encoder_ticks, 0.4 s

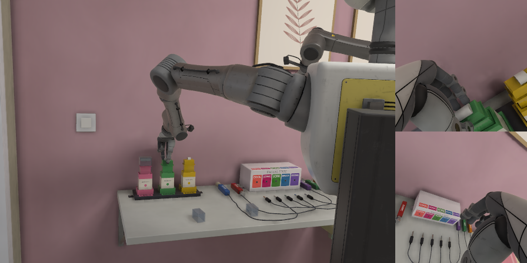R joints 100 29 -63 86 -114 94 -105, 611 93 455, 0 0 -100, 100 0 0, 104, tips 9 -10 133, 25 112 135, 7 113 135, -11 113 131. L joints 80 71 -122 73 61 -23 80, 730 625 167, 0 3 -100, -89 -46 -1, 25, tips 15 -28 133, 26 -69 134, 6 -70 134, -11 -47 61. Torso joints 899. Camera -765 304 563, 98 12 -17, 13 -99 5
3191,2377,1327,3029,752,3117,857,104,9,-10,133,25,112,135,7,113,135,-11,113,131,2954,2860,657,2881,2748,1788,2956,25,15,-28,133,26,-69,134,6,-70,134,-11,-47,61,899

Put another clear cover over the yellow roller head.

3190,2377,1326,3031,751,3117,858,104,9,-10,133,25,112,135,7,113,135,-11,113,131,3006,2913,677,2952,2818,1781,2801,46,13,-19,134,26,-82,135,7,-84,135,-11,-44,70,900
